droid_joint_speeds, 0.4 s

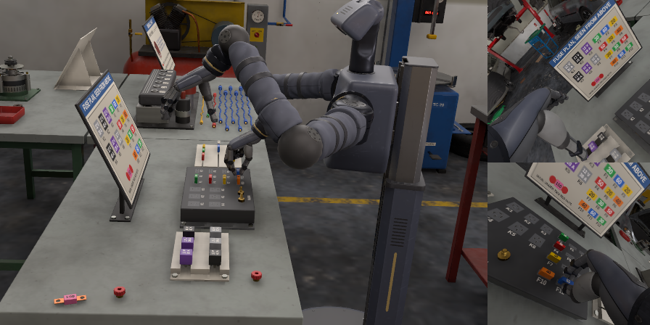R joints 80 23 -96 132 -142 96 -80, 397 -3 873, 3 1 -100, 99 14 4, 4, tips 15 37 124, 24 55 125, 6 57 124, -10 42 56, -22 42 51. L joints 96 74 -56 114 85 -98 37, 461 355 1146, 0 0 -100, -100 0 0, 96, tips 15 12 123, 21 -106 124, 4 -106 125, -13 -107 122, -28 -104 102. Torso joints 632. Base. Camera 102 1726 1554, 15 -93 -35, -98 -18 5

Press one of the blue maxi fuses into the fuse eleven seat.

[-0.04, 0.00, -0.06, -0.02, -0.08, -0.04, 0.01, 1.00, 0.002, 0.015, -0.013, -0.003, -0.008, -0.005, -0.002, -0.008, -0.005, 0.000, 0.003, 0.000, -0.001, 0.003, -0.001, 0.00, -0.01, 0.00, -0.01, 0.00, 0.00, 0.00, 0.00, 0.000, 0.000, 0.000, 0.000, 0.000, 0.000, 0.000, 0.000, 0.000, 0.000, 0.000, 0.000, 0.000, 0.000, 0.000, -0.001, 0.000, 0.000, 0.000]
